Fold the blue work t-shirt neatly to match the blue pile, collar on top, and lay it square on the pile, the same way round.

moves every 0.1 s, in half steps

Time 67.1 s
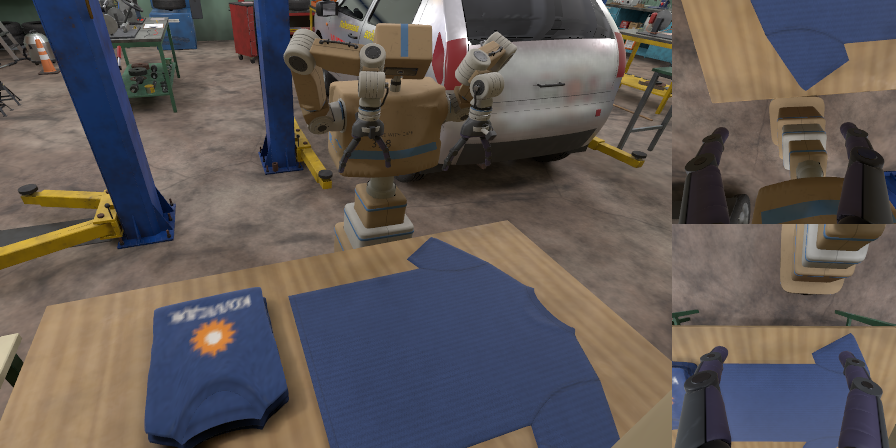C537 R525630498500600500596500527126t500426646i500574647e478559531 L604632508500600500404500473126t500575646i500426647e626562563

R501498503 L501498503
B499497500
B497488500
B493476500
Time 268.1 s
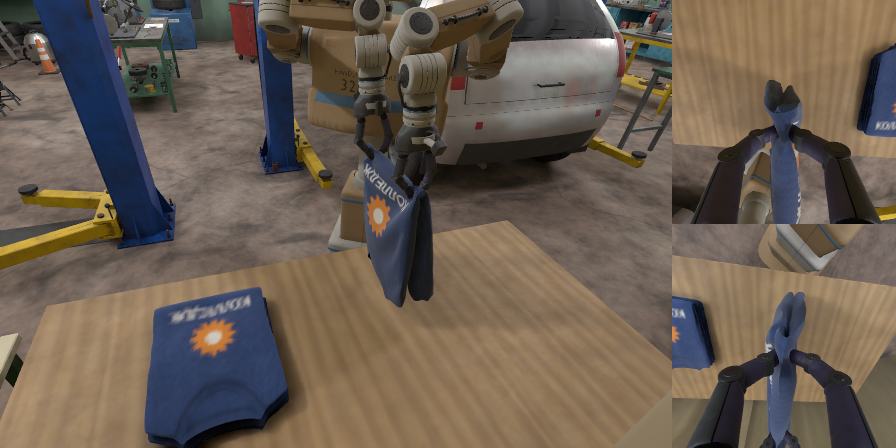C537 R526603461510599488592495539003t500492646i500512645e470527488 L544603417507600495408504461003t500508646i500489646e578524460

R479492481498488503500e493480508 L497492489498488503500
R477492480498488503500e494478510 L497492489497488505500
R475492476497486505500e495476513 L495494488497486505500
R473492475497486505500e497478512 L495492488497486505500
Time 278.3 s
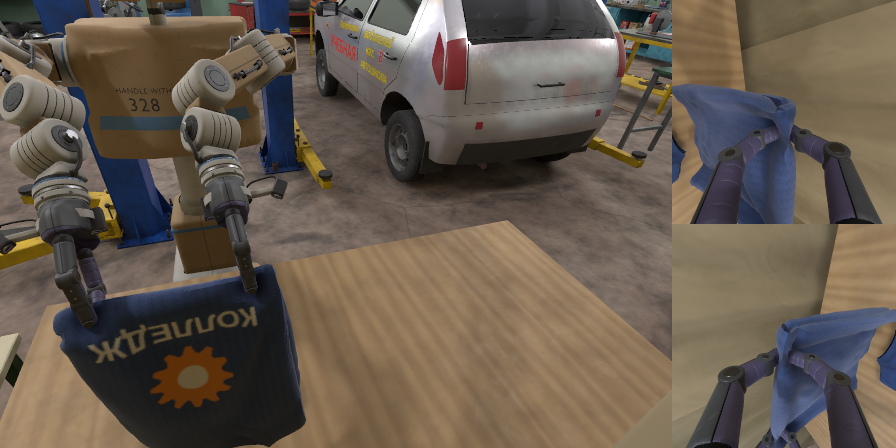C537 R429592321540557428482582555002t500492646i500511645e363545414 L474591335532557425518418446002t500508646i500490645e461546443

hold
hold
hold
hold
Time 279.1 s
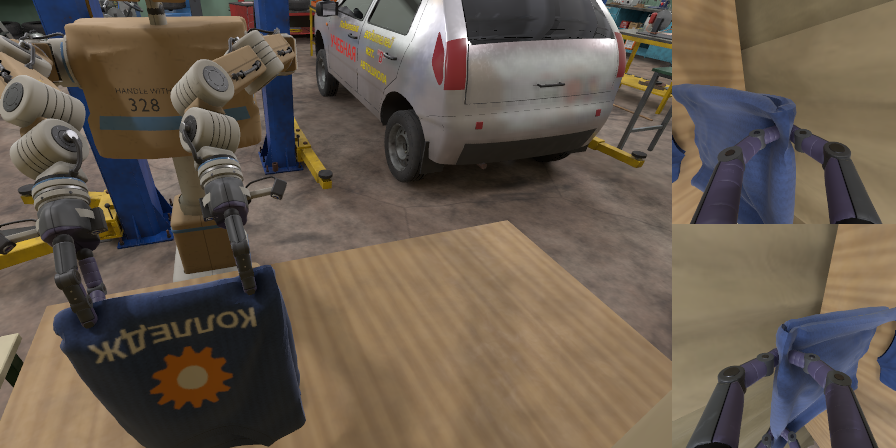C537 R429592321540557428482582555002t500492646i500511645e363545414 L474591335532557425518418446002t500508646i500490645e461546443

hold
hold
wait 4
R495504504497500501500 L501506510497500501500
R495510501494500499500 L502514508496500500500
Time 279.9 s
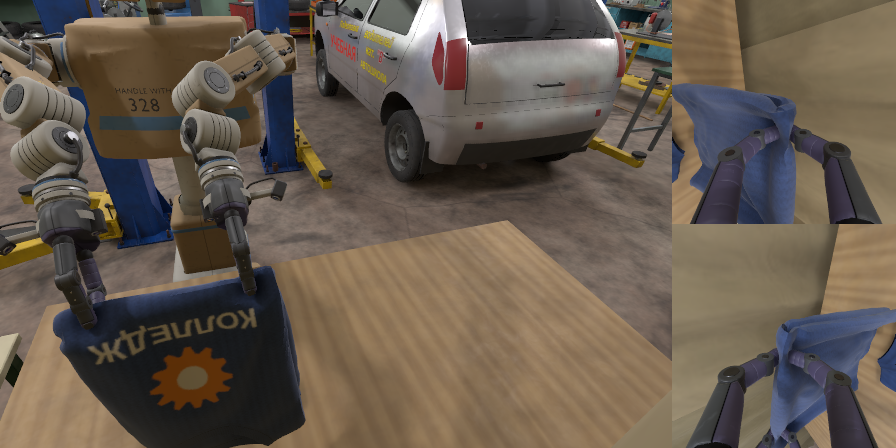C537 R429593321540556428482582554002t500492646i500511645e363545414 L474592335532556424518417447002t500508646i500490645e462546443

R496516500494498499500 L501520505494500499500
R496518500493498496500 L501520503494498499500
R496522500492500498500 L500520504494498499500
R495522501494500499500e500538493 L498522503495500497500
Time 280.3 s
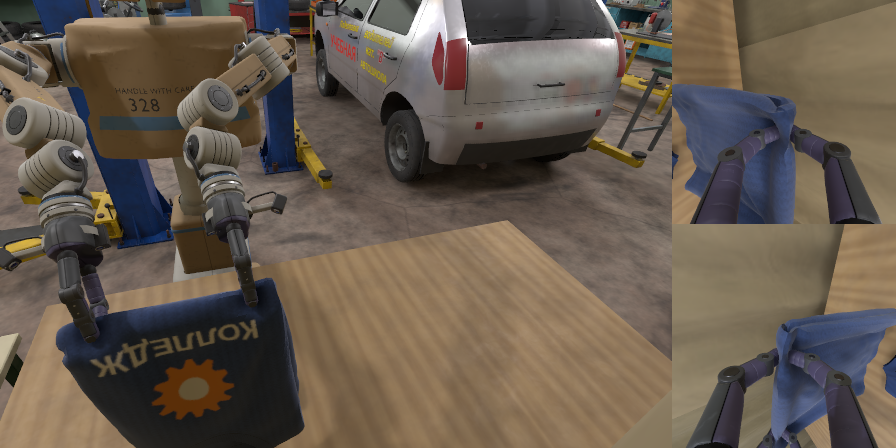C537 R429597320541552425483585550002t500492646i500511645e361548413 L474597334534553422518415450002t500508646i500490645e463549443

R498522503494498499500 L500524504495500497500
R495526501495500497500 L499524506494500499500
R496526502495500497500 L499526506494500499500e506532497
R495526504494500499500 L500526504494500499500e502536497
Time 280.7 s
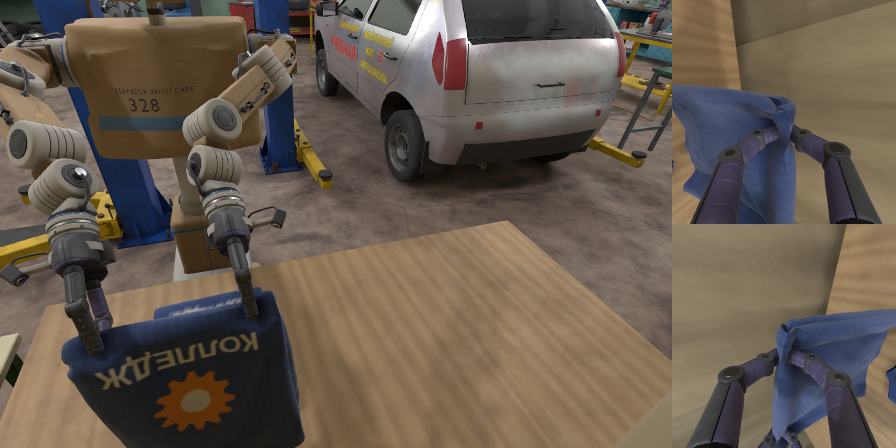C537 R429603319542549424484587547002t500492646i500511645e360553411 L474603334534550420516413453002t500508646i500490645e465552442

R497528505 L500528507e498536499
R495528504 L500528507e491532499
R496530507 L499532509498500499500e490534501
R495530509498498499500e501536503 L498530511e490532501
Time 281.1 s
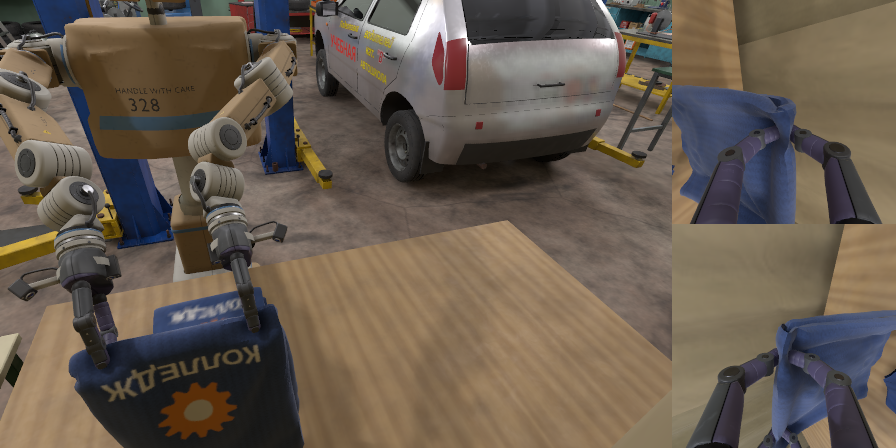C537 R429610319542548423484587546002t500492646i500511645e360558411 L474610334535548420516413454002t500508646i500490645e465558442

R495534513 L496534514e492532502
R492532514 L495532516e495528501
R492526514 L497528517e495524501
R492526518 L497526521500498500500e502520501
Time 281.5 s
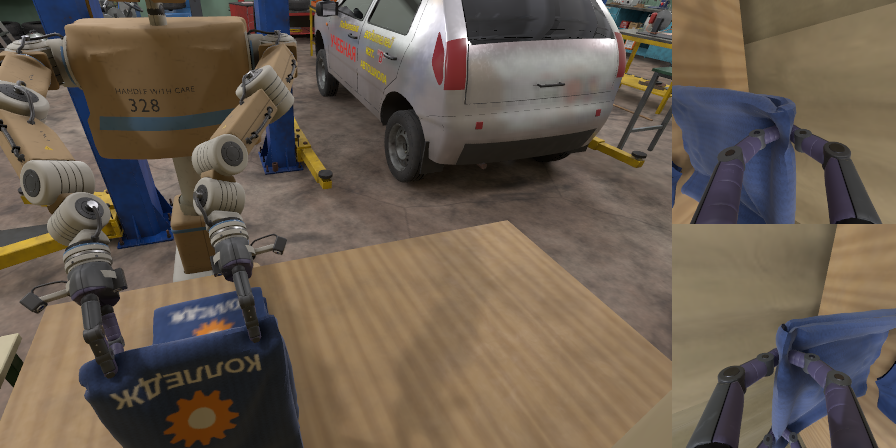C537 R428617320543548423484588545002t500492646i500511645e358563411 L473617335535548419516412455002t500508646i500490645e465562442

R491518523500500500500 L495518525
R490518529502500501500 L493518531502500501500
R488514532 L491514534
R489510535502498501500 L490510536502500501500
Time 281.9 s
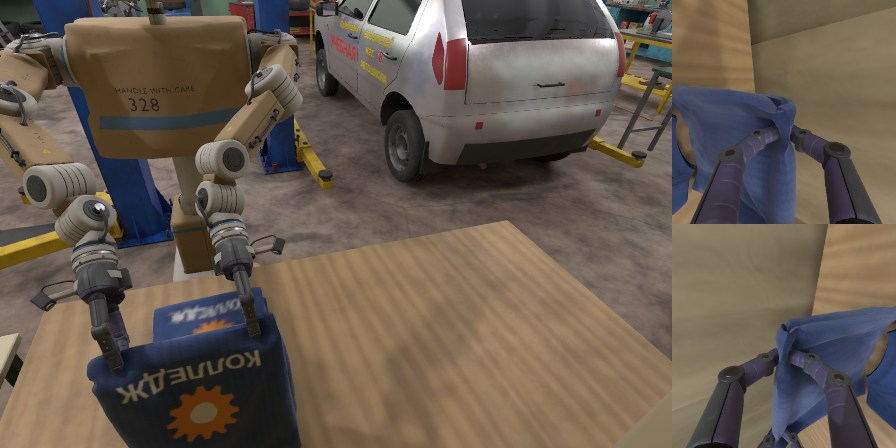C537 R426621325543548424484587546002t500492646i500511645e354562409 L471621340535549420516413454002t500508646i500490645e470561442

R489508535 L490510536503498502500
R488506532503500502500 L490508533
R490506529 L492504530503500499500
R490504529 L492502530503500499500
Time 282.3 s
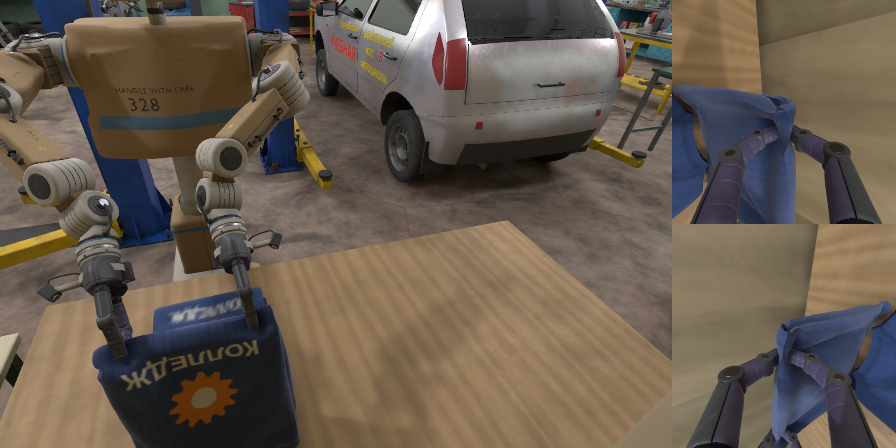C537 R424623331542550424483586548002t500492646i500511645e350560407 L469623346535550421517414452002t500508646i500490645e473559443

R491502527502498501500 L493502528
R491500527 L493502528502500501500
R491500527503500499500 L493502528502500501500
R492500525503500499500 L494500526
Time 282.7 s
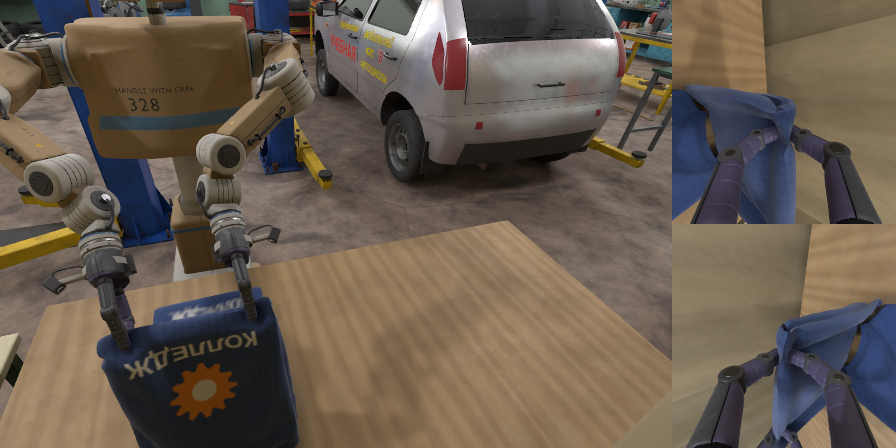C537 R423624336543551425483586549002t500492646i500511645e346558406 L468624352534552422517414451002t500508646i500490645e476558443

R493498524502500501500 L493498524502498501500
R494498522 L494498522
R496496514502500501500 L496496514502500501500
hold
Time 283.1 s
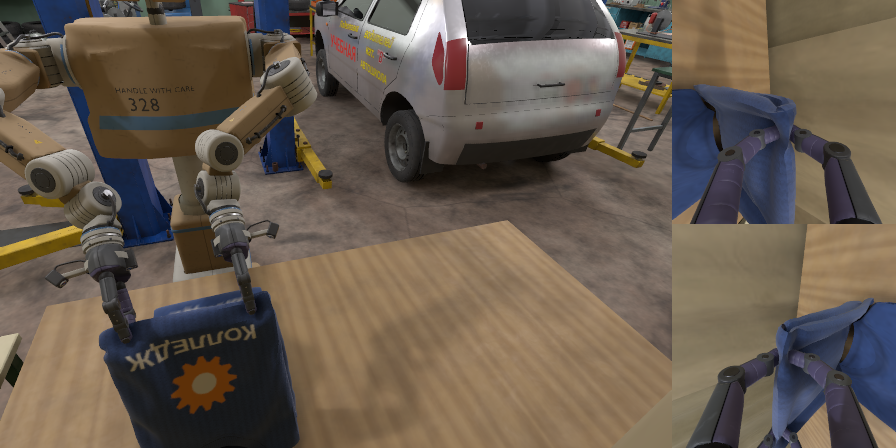C537 R422624339542552426483585550002t500492646i500511645e344557406 L467624355534553422518415450002t500508646i500490645e478558444

hold
hold
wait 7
R496500511 L497500512
R493504519 L495504520
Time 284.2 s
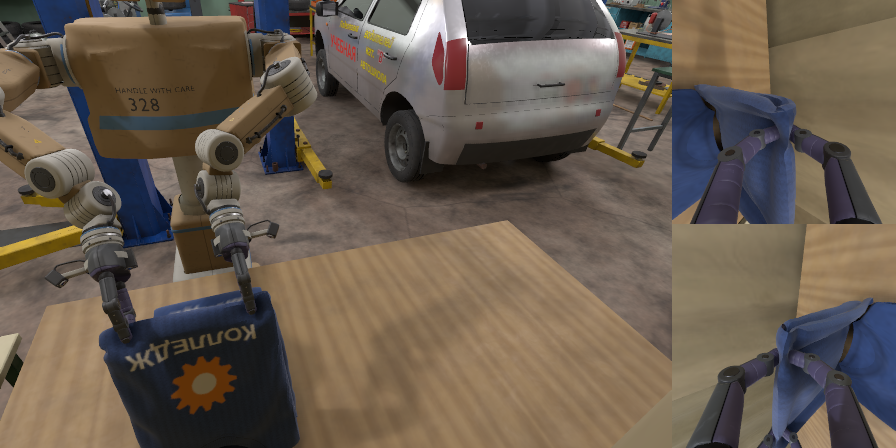C537 R421624340542552426483585550002t500492646i500511645e344557406 L467624355534553422518415450002t500508646i500490645e478557444

R491506523502500501500 L493506524502500501500
R493506524 L493506524
R492506525502498501500 L492506525503500499500
R491508527 L493510528503498499500
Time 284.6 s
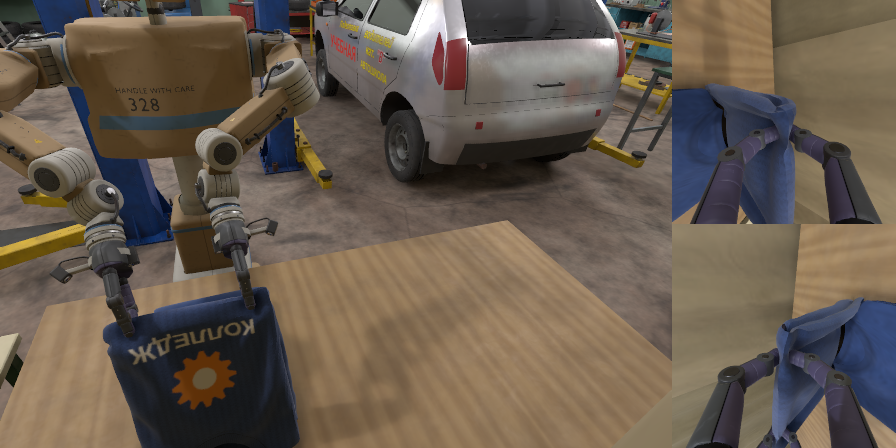C537 R420626344542553427482584551002t500492646i500511645e342557405 L466626359534554423518416449002t500508646i500490645e479558444

R490510529502500501500 L492510530502498501500
R492512530 L492512530502500501500
R491512532502500501500 L491512532502500501500
R492512530502500501500 L491514532
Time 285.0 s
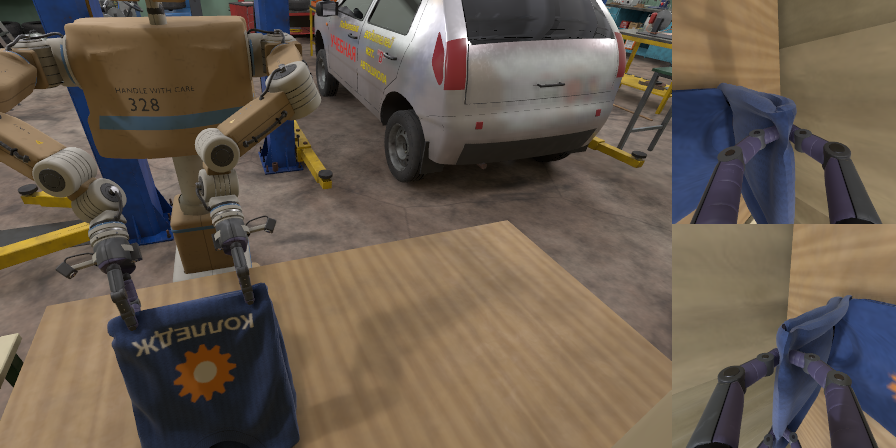C537 R418629350542554427482584552002t500492646i500511645e340558405 L464629365534555424519417448002t500508646i500490645e480560444

R491514532502500501500 L491514532503500499500
R491516532502500501500 L491516532503500499500e495508497
R489518531 L491516532
R490518529502500501500 L491518532502498501500
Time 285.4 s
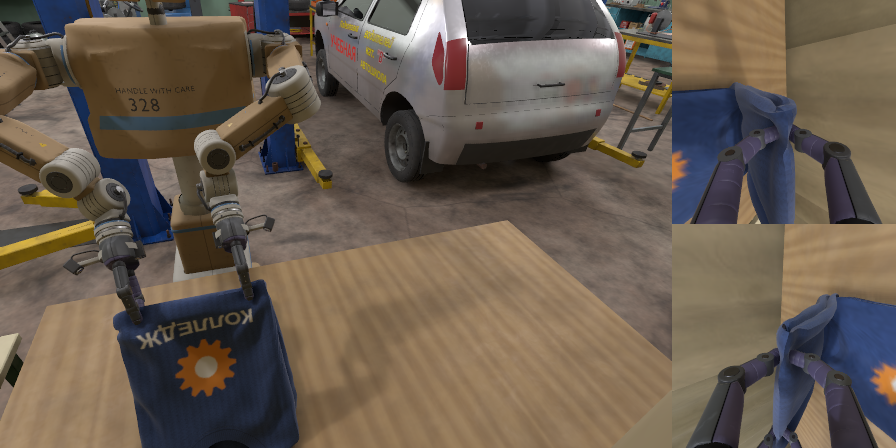C537 R416633356542555428481583553002t500492646i500511645e339560405 L462633371534556424518417447002t500508646i500490645e479562444

R490516529 L490518529
R492518530 L490518529
R493520528 L491518527
R494518526 L491518527
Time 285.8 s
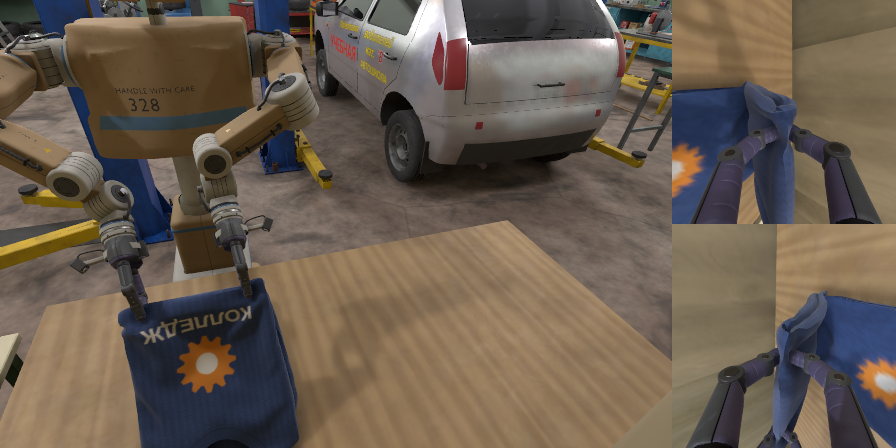C537 R415638361542556428481582553002t500492646i500511645e338562405 L460638376534557425519418447002t500508646i500490645e479566444

R493516524e506506501 L492518525
R491516523502500501500 L493518524
R494516522 L494516522
R492516521 L494514522502500501500
